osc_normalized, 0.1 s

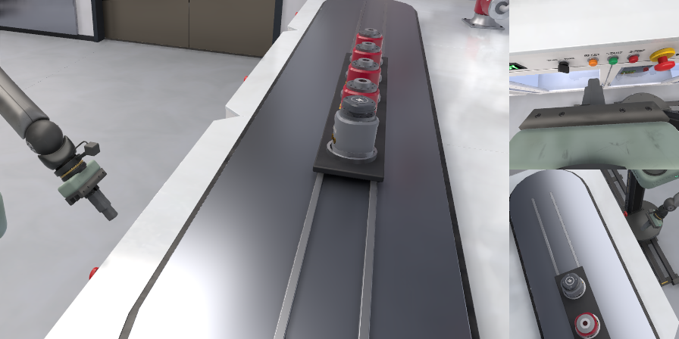R 331 -197 756, -1 -65 -76, -100 1 0, 0. Base. Camera -647 -706 1451, 87 16 -47, 21 -98 6

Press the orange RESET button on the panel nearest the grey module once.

[-0.001, -0.014, -0.018, 0.000, 0.000, 0.000, 1.00, 0.000, 0.000, 0.000]
